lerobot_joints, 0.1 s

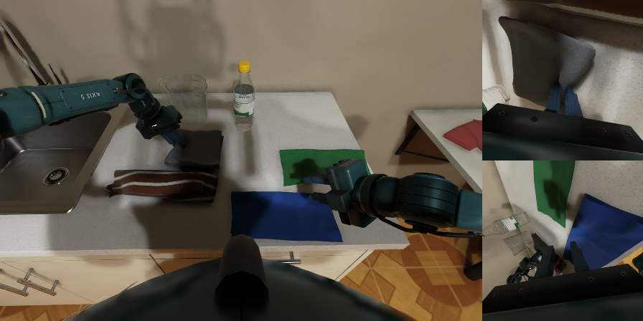R joints 46 70 -72 139 -147 47 139, 396 -156 1000, 58 44 -68, -60 -33 -73, 30. L joints 84 30 -107 55 -61 59 -166, 604 186 930, 6 -38 -92, 4 93 -37, 10. Torso joints 481. Base. Head 0 48. Camera 107 0 1407, 67 0 -74, 0 -100 0
{"right_j1.pos": 46.0, "right_j2.pos": 70.4, "right_j3.pos": -71.6, "right_j4.pos": 138.7, "right_j5.pos": -147.2, "right_j6.pos": 46.5, "right_j7.pos": 138.9, "right_grip.pos": 27, "left_j1.pos": 83.8, "left_j2.pos": 29.7, "left_j3.pos": -107.1, "left_j4.pos": 55.2, "left_j5.pos": -61.2, "left_j6.pos": 59.2, "left_j7.pos": -165.7, "left_grip.pos": 9, "t1.pos": 481.1, "forward.pos": 0.0, "left.pos": 0.0, "turn_left.pos": 0.0, "pan.pos": 0.1, "tilt.pos": 48.0}

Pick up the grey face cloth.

{"right_j1.pos": 45.8, "right_j2.pos": 70.3, "right_j3.pos": -71.7, "right_j4.pos": 138.6, "right_j5.pos": -147.5, "right_j6.pos": 46.4, "right_j7.pos": 138.9, "right_grip.pos": 27, "left_j1.pos": 85.2, "left_j2.pos": 29.4, "left_j3.pos": -109.4, "left_j4.pos": 55.6, "left_j5.pos": -59.7, "left_j6.pos": 59.1, "left_j7.pos": -165.3, "left_grip.pos": 6, "t1.pos": 482.3, "forward.pos": 0.0, "left.pos": 0.0, "turn_left.pos": 0.0, "pan.pos": 0.1, "tilt.pos": 47.9}
